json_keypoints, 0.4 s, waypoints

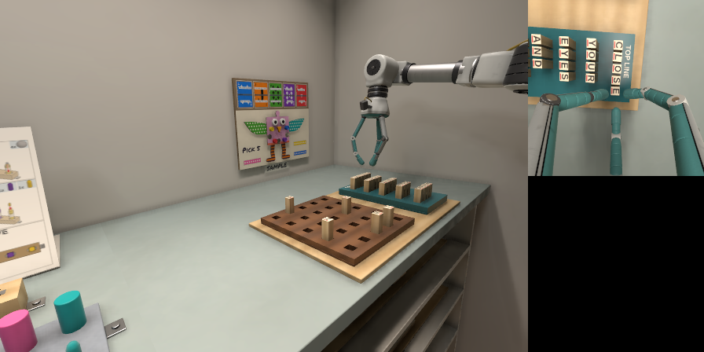R 670 -432 100, -1 15 -99, 93 -36 -7, 26, tips 0 -20 200, 17 10 200, -16 10 199. Base. Camera 183 303 258, 81 -53 -23, -56 -83 -5
{"arm": {"points": [671.4, -450.5, 218.3, 648.4, -423.7, 101.3, 691.2, -440.2, 98.1], "thumb": [0.0, -19.7, 199.6], "index": [16.9, 9.7, 200.0], "middle": [-16.2, 9.6, 199.4]}, "base": [0.0, 0.0, 0.000]}

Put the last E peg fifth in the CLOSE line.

{"arm": {"points": [669.8, -432.7, 302.1, 648.2, -424.1, 182.2, 690.9, -440.8, 182.1], "thumb": [0.0, -19.6, 199.6], "index": [16.4, 9.3, 199.9], "middle": [-16.5, 9.9, 199.5]}, "base": [0.1, 0.2, 0.000]}
